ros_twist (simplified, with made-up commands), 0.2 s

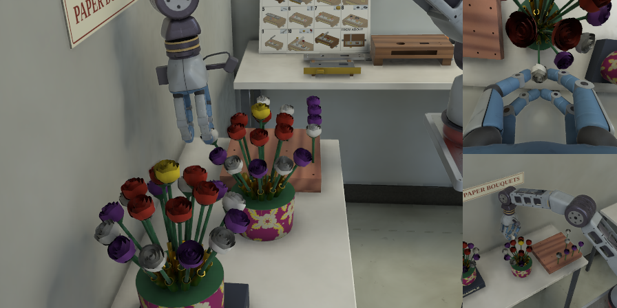R 897 327 161, -10 6 -99, -12 99 7, 21, tips 18 -19 146, 18 17 146, -18 7 143, -18 -8 143. Camera 705 1178 575, 14 -87 -47, -99 -13 -5

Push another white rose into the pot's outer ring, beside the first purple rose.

twist: {linear: {x: -0.007, y: 0.001, z: -0.009}, angular: {x: 0.00, y: 0.00, z: 0.00}}
gripper: {position: 0.004}
thumb: {thumb_x: 0.000, thumb_y: 0.005, thumb_z: -0.001}
index: {index_x: 0.000, index_y: 0.000, index_z: 0.000}
middle: {middle_x: 0.000, middle_y: 0.000, middle_z: 0.000}
ring: {ring_x: 0.000, ring_y: 0.005, ring_z: -0.001}
